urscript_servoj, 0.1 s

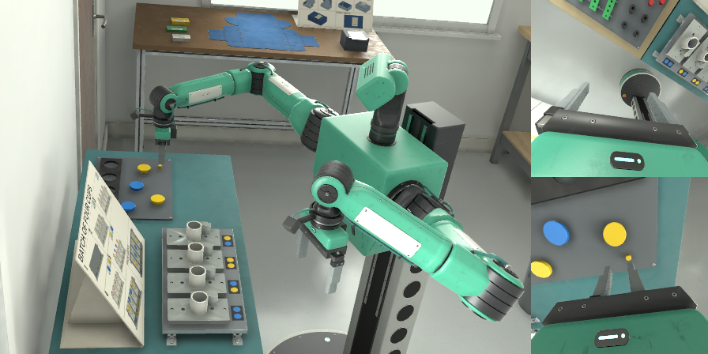R joints 105 91 -107 103 -90 88 -149, 449 -594 57, -1 1 -100, -33 -94 -1, 29. L joints 128 65 -96 106 -66 113 -135, 474 379 337, 0 0 -100, 0 -100 0, 110. Torso joints 589. Camera 1174 1302 1228, -44 -74 -51, -89 45 12
servoj([1.8304, 1.5943, -1.8676, 1.7976, -1.5769, 1.5369, -2.5974]) # right
rq_move(187) # right
servoj([2.2291, 1.1377, -1.6679, 1.8479, -1.1505, 1.9683, -2.3587]) # left
rq_move(0) # left
set_torso([0.589])

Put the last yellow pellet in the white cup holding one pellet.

servoj([1.7943, 1.6041, -1.8798, 1.7594, -1.5946, 1.4900, -2.6435]) # right
